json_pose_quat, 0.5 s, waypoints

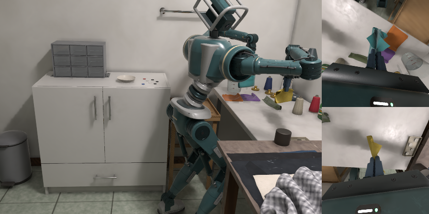R 371 -230 974, 0 0 -100, 0 -100 0, 3. L 382 124 987, -1 -1 -100, 6 100 -1, 4. Base. Camera -837 -1400 1416, 36 87 -35, 93 -37 4
{"right": {"position": [0.371, -0.230, 0.974], "rotation": [0.001, 1.000, -0.002, -0.002], "gripper": 0.003}, "left": {"position": [0.382, 0.124, 0.987], "rotation": [0.003, -0.031, -0.999, 0.003], "gripper": 0.004}, "base": [0.000, 0.000, 0.000]}

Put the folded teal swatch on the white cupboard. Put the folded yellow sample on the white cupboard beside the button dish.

{"right": {"position": [0.370, -0.230, 0.974], "rotation": [0.001, 1.000, -0.002, -0.001], "gripper": 0.000}, "left": {"position": [0.380, 0.124, 0.987], "rotation": [0.002, -0.031, -1.000, 0.003], "gripper": 0.002}, "base": [-0.084, 0.000, 0.000]}
